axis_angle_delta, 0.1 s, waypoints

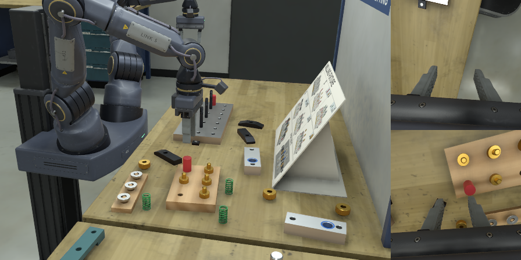R 422 -217 116, 0 0 -100, 0 -100 0, 40. L 241 459 224, 0 0 -100, -99 -15 1, 61. Base. Camera 695 -1231 559, -23 90 -38, 97 25 1

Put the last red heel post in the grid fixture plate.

right position: 0.2 -2.7 -1.9; rotation: -0.07 -0.33 0.94 0.2
left position: 0.0 0.0 0.0
base: 0.0 0.0 0.0
